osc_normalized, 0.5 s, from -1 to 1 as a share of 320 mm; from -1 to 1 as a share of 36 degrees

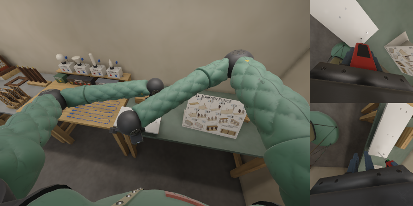R 421 113 313, 26 0 -97, 89 39 24, 18. L 616 32 285, 9 -1 -100, 41 -91 5, 42. Base. Camera 146 8 868, 67 4 -74, 7 -100 0

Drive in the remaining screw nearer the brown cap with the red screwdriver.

[-0.003, 0.000, 0.001, 0.000, 0.000, 0.000, 0.67, 0.001, 0.000, -0.041, 0.000, 0.000, 0.000, 0.41, 0.000, 0.000, 0.000]
